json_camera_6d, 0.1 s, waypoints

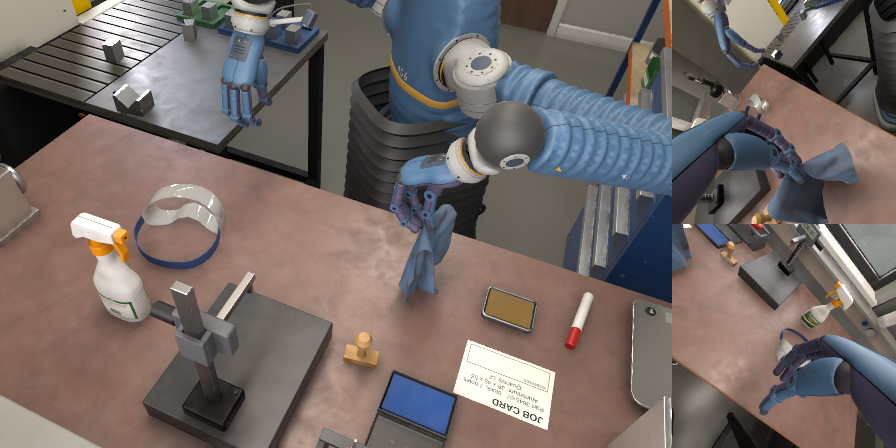R -145 -223 983, 8 49 87, -42 81 -42, 39, tips 15 15 144, 23 68 142, 6 68 142, -10 69 138. L 144 -9 852, 0 71 71, 88 34 -33, 2, tips 14 -25 145, 22 -41 142, 5 -41 142, -11 -42 137. Camera 769, 4 -69 -73
{"right": {"position": [-0.145, -0.223, 0.983], "rotation": [0.904, 0.334, -0.267, -0.421, 0.806, -0.416], "gripper": 0.039, "thumb": [0.015, 0.015, 0.144], "index": [0.023, 0.068, 0.142], "middle": [0.006, 0.068, 0.142], "ring": [-0.010, 0.069, 0.138]}, "left": {"position": [0.144, -0.009, 0.852], "rotation": [0.475, -0.623, 0.621, 0.880, 0.338, -0.334], "gripper": 0.002, "thumb": [0.014, -0.025, 0.145], "index": [0.022, -0.041, 0.142], "middle": [0.005, -0.041, 0.142], "ring": [-0.011, -0.042, 0.137]}}

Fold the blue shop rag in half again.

{"right": {"position": [-0.145, -0.223, 0.983], "rotation": [0.906, 0.335, -0.259, -0.418, 0.807, -0.418], "gripper": 0.039, "thumb": [0.015, 0.014, 0.145], "index": [0.023, 0.069, 0.142], "middle": [0.006, 0.068, 0.142], "ring": [-0.011, 0.069, 0.138]}, "left": {"position": [0.092, -0.011, 0.889], "rotation": [0.475, -0.625, 0.619, 0.880, 0.349, -0.324], "gripper": 0.000, "thumb": [0.015, -0.039, 0.144], "index": [0.020, -0.034, 0.138], "middle": [0.006, -0.037, 0.140], "ring": [-0.011, -0.042, 0.137]}}
